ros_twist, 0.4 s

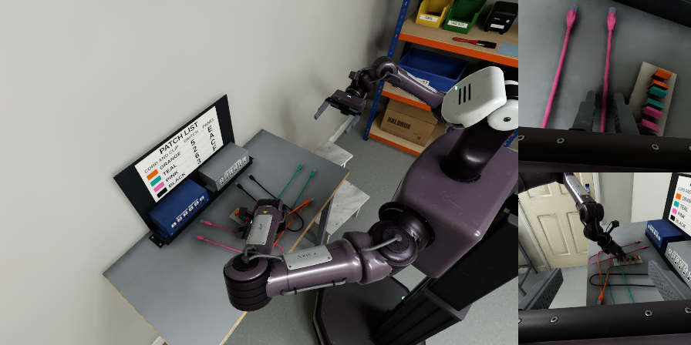R 455 -107 297, -8 96 -28, 100 8 1, 110. L 502 320 17, 60 30 -75, 45 -89 0, 22. Base. Camera 42 587 965, 50 -41 -76, -69 -72 -6

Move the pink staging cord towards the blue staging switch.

right_twist: {linear: {x: 0.000, y: 0.000, z: 0.000}, angular: {x: 0.00, y: 0.00, z: 0.00}}
right_gripper: {position: 0.110}
left_twist: {linear: {x: -0.001, y: 0.000, z: 0.000}, angular: {x: 0.00, y: 0.00, z: 0.00}}
left_gripper: {position: 0.000}
cmd_vel: {linear: {x: 0.000, y: 0.000}, angular: {z: 0.000}}
